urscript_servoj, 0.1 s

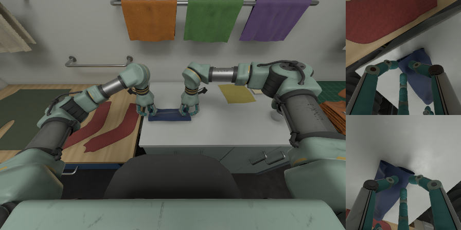R joints 91 23 -102 93 -118 94 41, 515 -86 474, 0 0 -100, -100 -1 0, 26, tips 0 -21 147, 18 11 146, -18 10 147. L joints 69 28 -68 96 119 -128 -71, 512 134 476, -1 -1 -100, 100 2 -1, 26, tips 0 22 147, 18 -10 146, -18 -10 146. Torso joints 347. Base. Head 0 52. Camera 102 0 974, 62 0 -79, 0 -100 0
servoj([1.5864, 0.3972, -1.7805, 1.6228, -2.0650, 1.6341, 0.7238]) # right
rq_move(208) # right
set_thumb([0.000, -0.021, 0.147]) # right
set_index([0.018, 0.011, 0.146]) # right
set_middle([-0.018, 0.010, 0.147]) # right
servoj([1.2067, 0.4958, -1.1911, 1.6814, 2.0752, -2.2347, -1.2316]) # left
rq_move(208) # left
set_thumb([0.000, 0.022, 0.147]) # left
set_index([0.018, -0.010, 0.146]) # left
set_middle([-0.018, -0.010, 0.146]) # left
set_torso([0.347])
set_base([0.000, 0.000, 0.0000])
set_head([-0.0023, 0.9018])

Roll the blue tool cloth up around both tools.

servoj([1.5684, 0.3956, -1.7854, 1.6128, -2.0747, 1.6192, 0.7251]) # right
rq_move(207) # right
set_index([0.019, 0.011, 0.146]) # right
set_middle([-0.018, 0.010, 0.146]) # right
servoj([1.1735, 0.4850, -1.1704, 1.6733, 2.0475, -2.2428, -1.2376]) # left
rq_move(207) # left
set_index([0.018, -0.011, 0.146]) # left
set_torso([0.346])
set_base([0.000, 0.000, 0.0001])
